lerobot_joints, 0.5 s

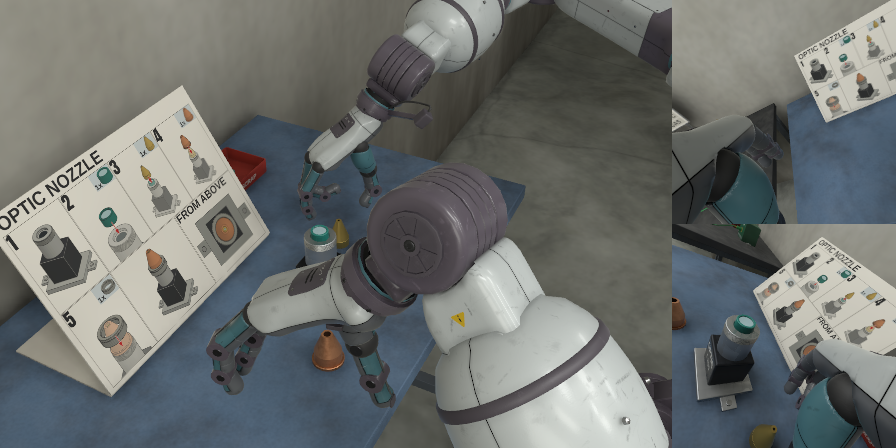R joints 138 47 -101 115 71 -55 45, 739 -63 886, 0 0 -100, 85 52 0, 52, tips 25 13 148, 26 109 152, 7 61 123. L joints 84 73 -6 114 76 -101 25, 626 497 1097, 0 0 -100, -100 0 0, 119, tips 21 14 152, 30 -130 154, 6 -130 154. Torso joints 275. Base. Camera 465 975 1674, 21 -76 -61, -97 -24 -3
{"right_j1.pos": 138.3, "right_j2.pos": 46.5, "right_j3.pos": -101.3, "right_j4.pos": 114.9, "right_j5.pos": 71.3, "right_j6.pos": -55.3, "right_j7.pos": 44.7, "right_grip.pos": 44, "right_thumb_x.pos": 24.8, "right_thumb_y.pos": 12.8, "right_thumb_z.pos": 148.1, "right_index_x.pos": 25.8, "right_index_y.pos": 109.5, "right_index_z.pos": 151.8, "right_middle_x.pos": 7.1, "right_middle_y.pos": 61.1, "right_middle_z.pos": 122.8, "left_j1.pos": 83.5, "left_j2.pos": 72.9, "left_j3.pos": -5.5, "left_j4.pos": 113.7, "left_j5.pos": 76.4, "left_j6.pos": -101.2, "left_j7.pos": 24.7, "left_grip.pos": 100, "left_thumb_x.pos": 21.4, "left_thumb_y.pos": 13.5, "left_thumb_z.pos": 151.9, "left_index_x.pos": 29.9, "left_index_y.pos": -129.6, "left_index_z.pos": 153.6, "left_middle_x.pos": 5.8, "left_middle_y.pos": -130.1, "left_middle_z.pos": 154.5, "t1.pos": 275.2, "forward.pos": 0.0, "left.pos": 0.0, "turn_left.pos": 0.0}

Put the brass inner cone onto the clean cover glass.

{"right_j1.pos": 138.3, "right_j2.pos": 46.5, "right_j3.pos": -101.2, "right_j4.pos": 114.9, "right_j5.pos": 71.3, "right_j6.pos": -55.3, "right_j7.pos": 44.7, "right_grip.pos": 100, "right_thumb_x.pos": 21.4, "right_thumb_y.pos": -13.4, "right_thumb_z.pos": 152.0, "right_index_x.pos": 33.7, "right_index_y.pos": 130.3, "right_index_z.pos": 153.9, "right_middle_x.pos": 9.2, "right_middle_y.pos": 130.7, "right_middle_z.pos": 155.0, "left_j1.pos": 83.5, "left_j2.pos": 72.9, "left_j3.pos": -5.5, "left_j4.pos": 113.7, "left_j5.pos": 76.4, "left_j6.pos": -101.2, "left_j7.pos": 24.7, "left_grip.pos": 100, "left_thumb_x.pos": 21.4, "left_thumb_y.pos": 13.5, "left_thumb_z.pos": 151.9, "left_index_x.pos": 29.9, "left_index_y.pos": -129.6, "left_index_z.pos": 153.6, "left_middle_x.pos": 5.8, "left_middle_y.pos": -130.1, "left_middle_z.pos": 154.5, "t1.pos": 275.2, "forward.pos": 0.1, "left.pos": -0.1, "turn_left.pos": 0.0}
